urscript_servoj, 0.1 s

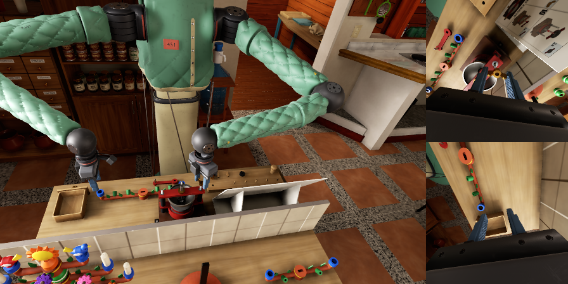R joints 85 71 -114 125 -109 68 -31, 560 -373 212, 0 0 -100, 100 0 0, 43. L joints 76 33 -97 114 73 -82 21, 639 19 247, 0 0 -100, 88 48 0, 39. Torso joints 888. Base. Camera 1236 -127 975, -73 21 -65, 21 97 9
servoj([1.4864, 1.2332, -1.9906, 2.1794, -1.9040, 1.1811, -0.5472]) # right
rq_move(156) # right
servoj([1.3336, 0.5756, -1.6899, 1.9845, 1.2770, -1.4242, 0.3739]) # left
rq_move(165) # left
set_torso([0.888])
set_base([0.000, 0.000, 0.0000])

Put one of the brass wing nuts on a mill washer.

servoj([1.3272, 0.5690, -1.6907, 1.9736, 1.2726, -1.4222, 0.3841]) # left
rq_move(187) # left
set_base([0.000, 0.000, -0.0002])
